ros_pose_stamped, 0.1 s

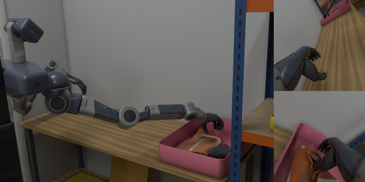R 765 -502 848, 35 -4 -93, 93 -10 36, 44, tips 15 17 124, 21 76 125, 4 76 125, -12 75 121, -27 78 109. L 493 291 958, 10 -14 -98, -61 78 -18, 58, tips 15 -10 125, 21 -84 125, 4 -84 125, -13 -84 122, -27 -86 109. Base. Camera -562 -1389 1522, 65 71 -28, 72 -69 -5
right_pose: {position: {x: 0.7645, y: -0.5018, z: 0.8478}, orientation: {x: 0.733, y: 0.656, z: 0.121, w: 0.134}}
right_gripper: {position: 0.0439}
right_thumb: {thumb_x: 0.0153, thumb_y: 0.0170, thumb_z: 0.1241}
right_index: {index_x: 0.0211, index_y: 0.0758, index_z: 0.1253}
right_middle: {middle_x: 0.0039, middle_y: 0.0759, middle_z: 0.1250}
right_ring: {ring_x: -0.0124, ring_y: 0.0749, ring_z: 0.1215}
right_little: {little_x: -0.0273, little_y: 0.0776, little_z: 0.1095}
left_pose: {position: {x: 0.4927, y: 0.2913, z: 0.9585}, orientation: {x: -0.324, y: 0.942, z: -0.084, w: 0.027}}
left_gripper: {position: 0.0583}
left_thumb: {thumb_x: 0.0152, thumb_y: -0.0103, thumb_z: 0.1246}
left_index: {index_x: 0.0209, index_y: -0.0836, index_z: 0.1252}
left_middle: {middle_x: 0.0038, middle_y: -0.0837, middle_z: 0.1254}
left_ring: {ring_x: -0.0128, ring_y: -0.0835, ring_z: 0.1220}
left_little: {little_x: -0.0273, little_y: -0.0860, little_z: 0.1088}
base: {forward: 0.0000, left: 0.0000, turn_left: 0.000}

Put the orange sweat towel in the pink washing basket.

right_pose: {position: {x: 0.7734, y: -0.5014, z: 0.8472}, orientation: {x: 0.736, y: 0.647, z: 0.131, w: 0.152}}
right_gripper: {position: 0.0431}
right_thumb: {thumb_x: 0.0152, thumb_y: 0.0177, thumb_z: 0.1244}
right_index: {index_x: 0.0211, index_y: 0.0761, index_z: 0.1252}
right_middle: {middle_x: 0.0039, middle_y: 0.0755, middle_z: 0.1250}
right_ring: {ring_x: -0.0123, ring_y: 0.0755, ring_z: 0.1214}
right_little: {little_x: -0.0270, little_y: 0.0785, little_z: 0.1096}
left_pose: {position: {x: 0.4929, y: 0.2914, z: 0.9583}, orientation: {x: -0.324, y: 0.942, z: -0.085, w: 0.027}}
left_gripper: {position: 0.0587}
left_thumb: {thumb_x: 0.0152, thumb_y: -0.0098, thumb_z: 0.1248}
left_index: {index_x: 0.0209, index_y: -0.0835, index_z: 0.1252}
left_middle: {middle_x: 0.0038, middle_y: -0.0842, middle_z: 0.1254}
left_ring: {ring_x: -0.0128, ring_y: -0.0830, ring_z: 0.1218}
base: {forward: -0.0002, left: 0.0000, turn_left: 0.000}
